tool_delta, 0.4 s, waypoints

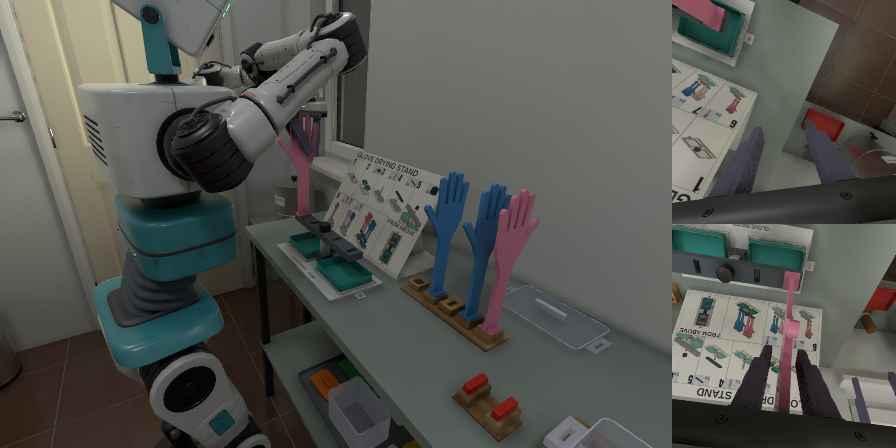R -85 187 985, 42 87 25, -51 0 86, 32. L -94 238 1199, 0 100 0, -88 0 47, 54. Base. Camera 497, 1 39 92, 100 -2 0

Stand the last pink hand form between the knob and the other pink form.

R500500486 L500500500
